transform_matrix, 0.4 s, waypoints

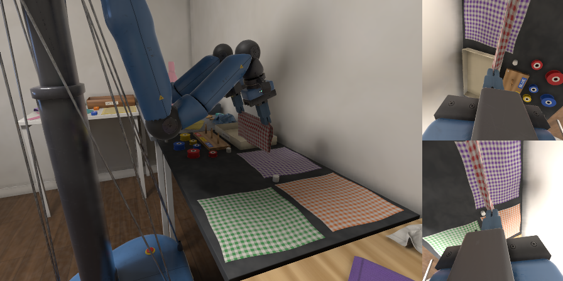R 492 -159 955, 34 0 -94, 94 0 34, 2. L 492 35 956, 34 0 -94, -94 -1 -34, 2. Base. Camera 64 -836 1151, 31 89 -32, 94 -33 -1
right matrix: -0.002 0.941 0.339 0.492 1.000 0.003 -0.002 -0.159 -0.003 0.339 -0.941 0.955; gripper: 0.002
left matrix: 0.009 -0.941 0.338 0.492 -1.000 -0.008 0.003 0.035 0.000 -0.338 -0.941 0.956; gripper: 0.002
base: 0.000 0.000 0.000

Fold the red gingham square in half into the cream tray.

right matrix: -0.002 0.940 0.342 0.513 1.000 0.003 -0.001 -0.144 -0.002 0.342 -0.940 0.956
left matrix: 0.010 -0.940 0.341 0.513 -1.000 -0.008 0.005 0.050 -0.002 -0.341 -0.940 0.957; gripper: 0.001
